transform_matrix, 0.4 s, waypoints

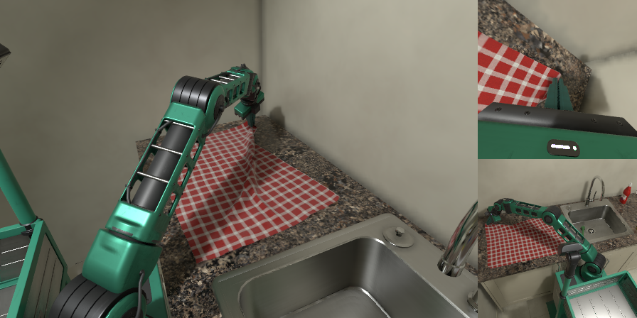R 865 638 935, 26 50 -83, 87 26 43, 2. Camera 396 -430 1444, 30 81 -51, 92 -38 -5
matrix: -0.426 0.866 0.262 0.865 0.829 0.258 0.497 0.638 0.363 0.429 -0.827 0.935; gripper: 0.002

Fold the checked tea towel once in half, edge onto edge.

matrix: -0.427 0.864 0.266 0.866 0.828 0.255 0.499 0.638 0.363 0.433 -0.825 0.935; gripper: 0.030
